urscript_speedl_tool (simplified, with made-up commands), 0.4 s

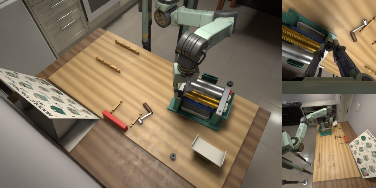R 140 635 429, 0 100 0, -100 0 -1, 23. Base. Camera 795, -3 83 55, 100 3 0

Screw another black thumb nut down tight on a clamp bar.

speedl(in_tool([0.001, 0.000, 0.000, 0.00, 0.01, 2.24]), a=5)
rq_move(223)
set_base([0.000, 0.000, 0.000])
